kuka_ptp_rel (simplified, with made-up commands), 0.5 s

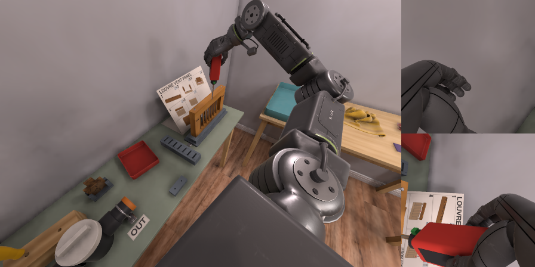R joints 102 87 -74 88 102 -73 -64, 496 -515 1223, 43 -34 -84, 58 81 -3, 35, tips 14 14 105, 15 62 105, 2 61 105, -11 61 102, -23 60 92. L joints 110 77 -85 110 81 -72 29, 517 347 1214, 14 -1 -99, -99 9 -14, 63, tips 13 -2 104, 18 -77 105, 4 -77 105, -11 -77 102, -23 -76 91. Torso joints 769. Base. Head -44 47. Camera 110 -56 1438, 49 -47 -74, -70 -72 0

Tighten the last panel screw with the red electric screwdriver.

R: PTP_REL {A1 1.13, A2 -4.34, A3 -2.87, A4 5.52, A5 2.54, A6 2.20, A7 0.67}
R: GRIP(20.2)
R: SET_thumb({thumb_x -4.8, thumb_y 1.0, thumb_z 0.1})
L: PTP_REL {A1 0.03, A2 0.04, A3 0.02, A4 0.10, A5 -0.01, A6 -0.04, A7 0.05}
